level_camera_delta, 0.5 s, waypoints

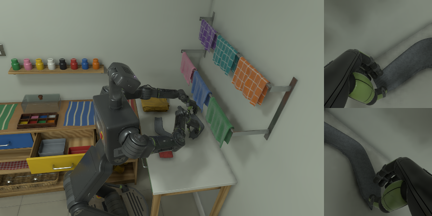R 340 1173 1289, 9 100 1, 97 -9 20, 25, tips 15 27 124, 21 67 125, 4 67 125, -13 67 121, -28 70 109. L 361 1174 1506, 8 100 2, -96 9 -28, 23, tips 15 -28 124, 21 -66 125, 4 -66 125, -13 -67 122, -28 -69 109. Base. Camera 1383, 6 60 79, 100 -10 0

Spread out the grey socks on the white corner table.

R502525501501501500501t500499500i500499500m500501500r500501500l500500500 L502526500500500500499t500500500i500501500m500500500r500500500l500500500 B500500500
